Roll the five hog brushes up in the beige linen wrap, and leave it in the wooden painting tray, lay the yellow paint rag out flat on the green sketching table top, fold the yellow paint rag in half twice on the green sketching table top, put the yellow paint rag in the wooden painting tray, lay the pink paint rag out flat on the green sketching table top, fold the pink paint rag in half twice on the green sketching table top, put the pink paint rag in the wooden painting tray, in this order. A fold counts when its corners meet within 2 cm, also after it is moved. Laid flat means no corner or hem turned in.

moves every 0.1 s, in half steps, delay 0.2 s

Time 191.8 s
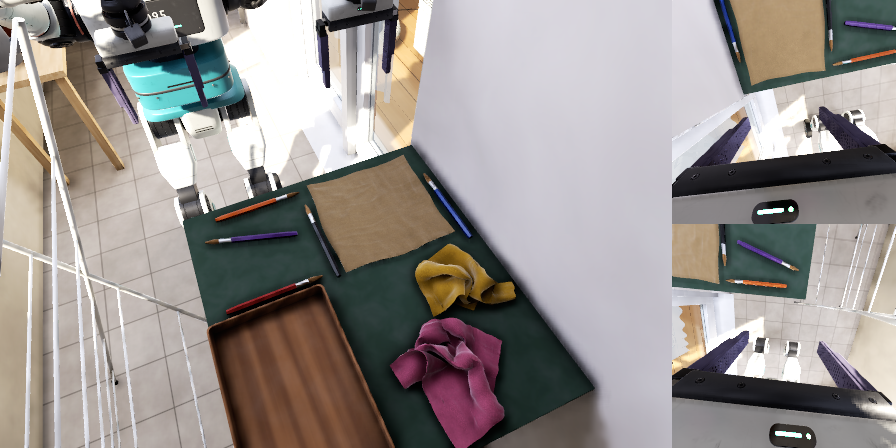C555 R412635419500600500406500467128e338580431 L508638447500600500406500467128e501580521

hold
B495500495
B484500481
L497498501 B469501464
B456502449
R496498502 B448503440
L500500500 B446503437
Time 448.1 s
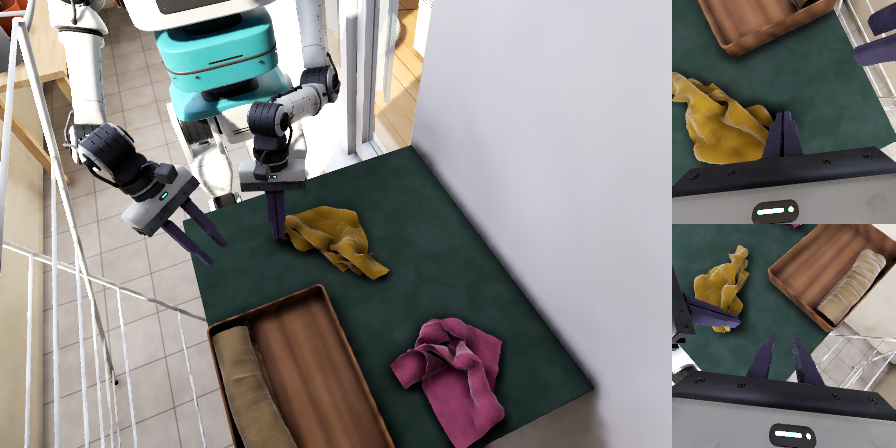C555 R437670355543588480449506414033e364652414 L464687377497594466400494493002e487656465

L544428493475492492500
L545428492472492493500
L547426488472492493500
L545426487475492492500
L543426486475492492500
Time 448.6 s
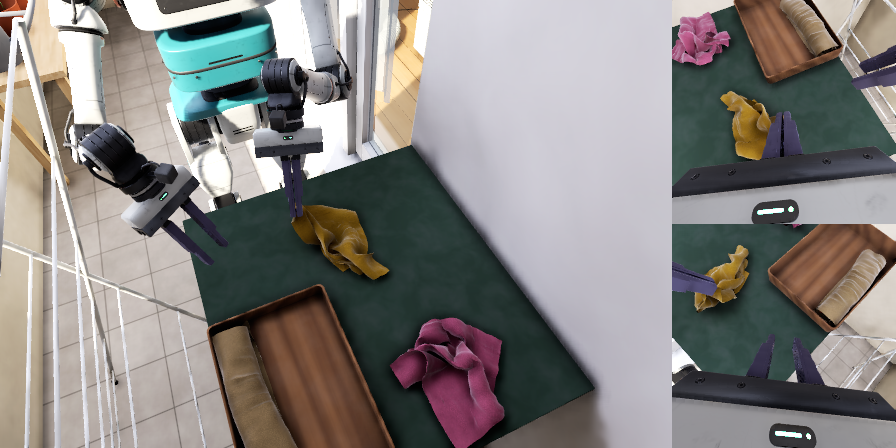C555 R437670355543588480449506414033e364652414 L476667376504583444401497488002e494657469

L541426485474492494500
L541426485474492494500
L539428486476494493500
L536430486478496494500
L536430486480496495500
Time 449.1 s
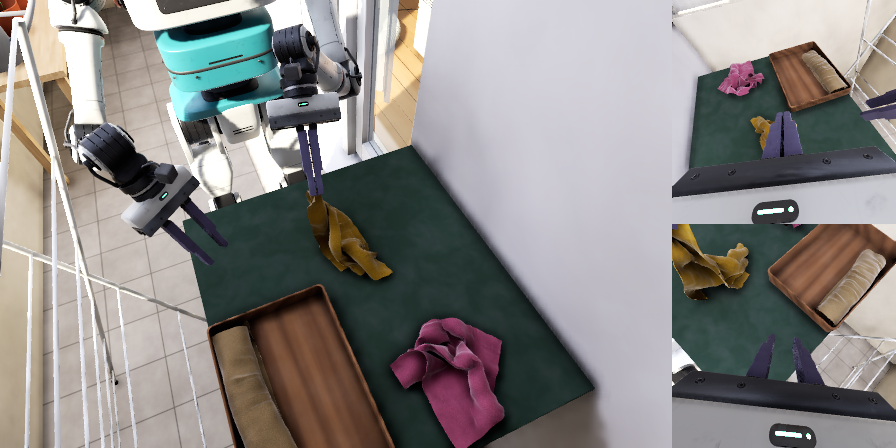C555 R437670355543588480449506414033e364652414 L488646372514566426402499481002e500656470

L536430486480494495500
L533430487480494495500
L531430486480494495500
L529436487480496495500
L525438489480496495500
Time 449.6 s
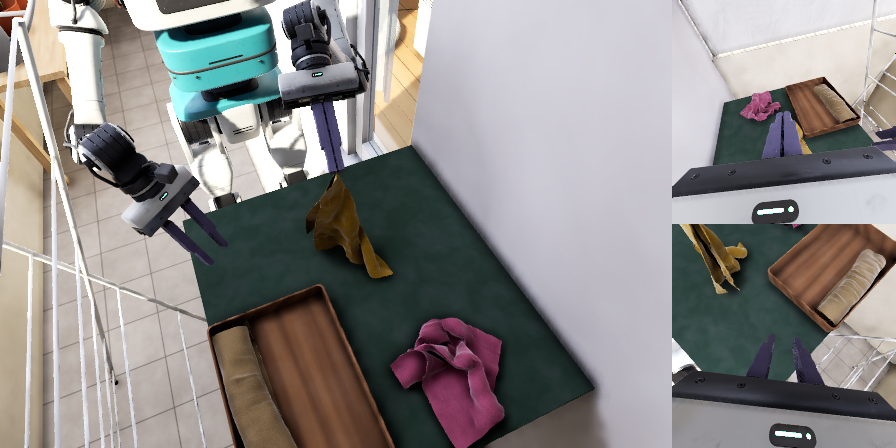C555 R437670355543588480449506414033e364652414 L498627369521550416403500476002e504653467

L521440492484496495500
L517442491488496497500
L515444490488496497500e512478484
L514448492489496496500
L513456494490498497500
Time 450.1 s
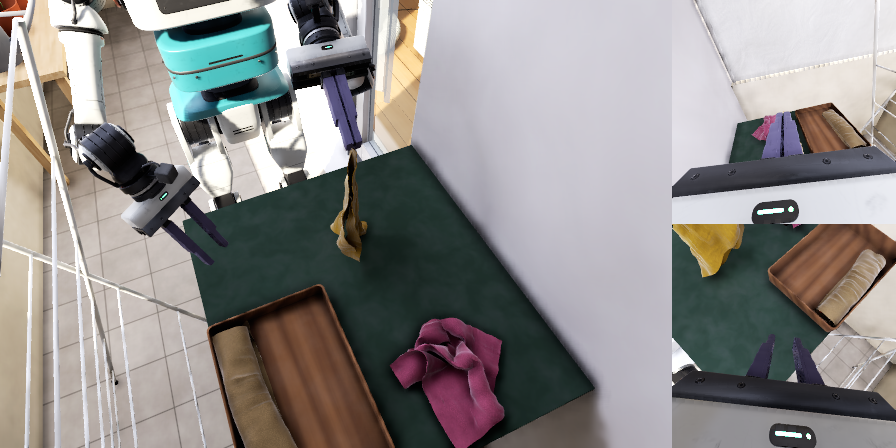C555 R437670355543588480449505414033e364652414 L504610366526535410404500473002e507649464

L512462495490498497500
L507478497
hold
hold
hold
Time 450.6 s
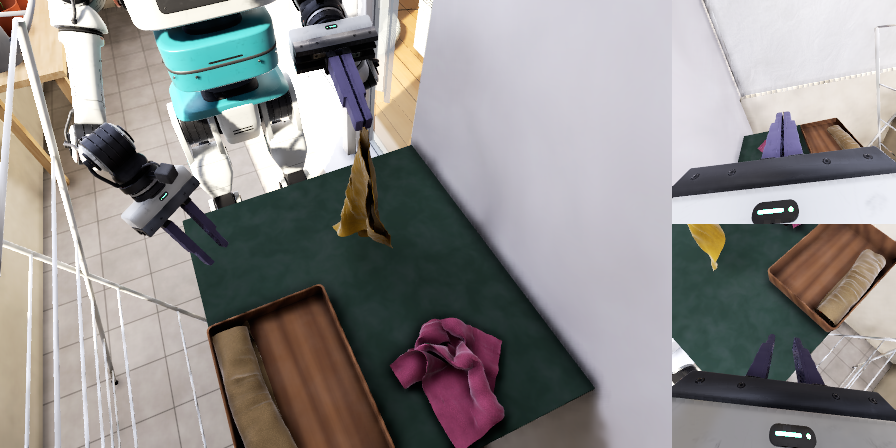C555 R437670355543588480449505414033e364651414 L507599364529526408404500470002e509645461

hold
hold
hold
hold
hold
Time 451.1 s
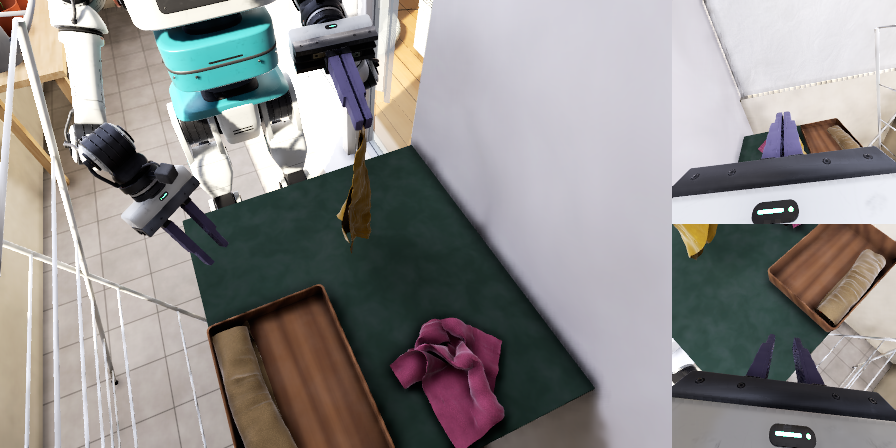C555 R437670355543588480449506414033e364651414 L507599364529526408405500470002e509645461

hold
hold
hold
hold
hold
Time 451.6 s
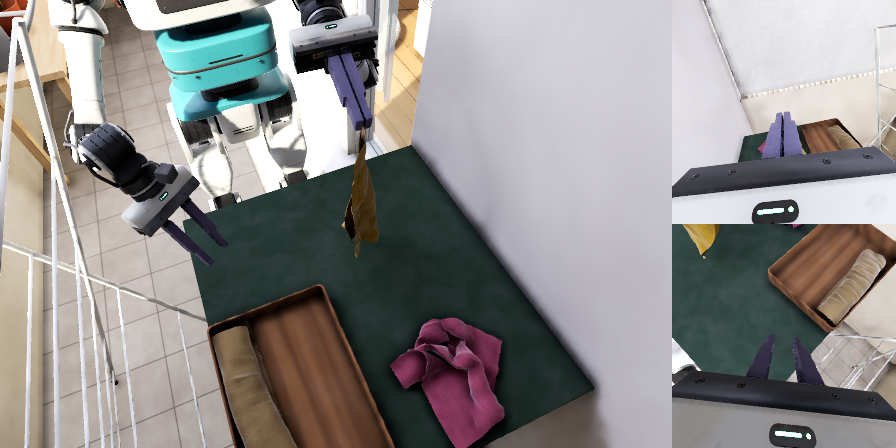C555 R437670355543588480449506414033e364651414 L507599364529526408404500470002e509645461

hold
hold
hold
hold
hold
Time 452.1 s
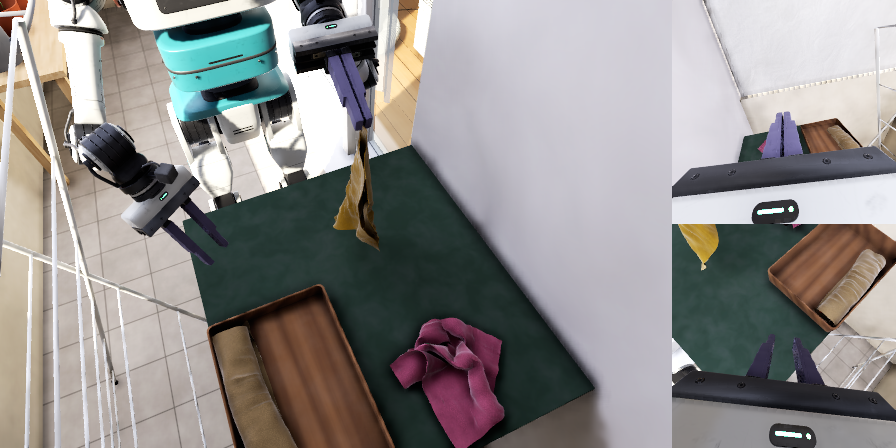C555 R437670355543588480449505414033e364651414 L507599364529526408404500470002e509645461

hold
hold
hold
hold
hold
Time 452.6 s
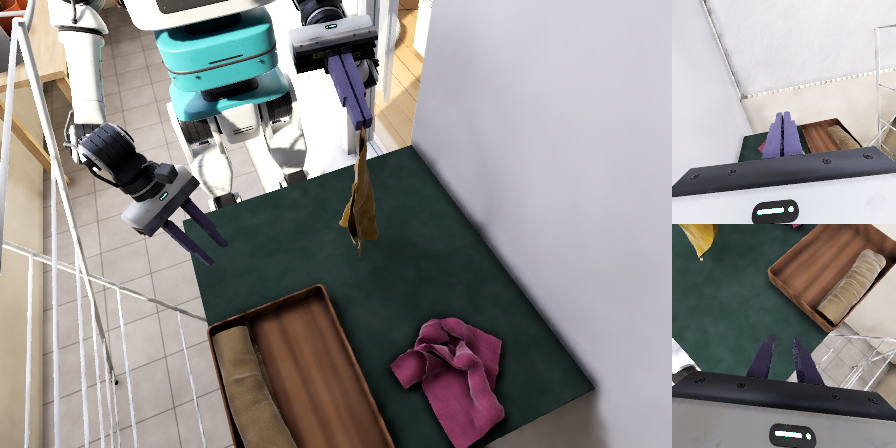C555 R437670355543588480449505414033e364651414 L507599364529526408404500470002e509645461

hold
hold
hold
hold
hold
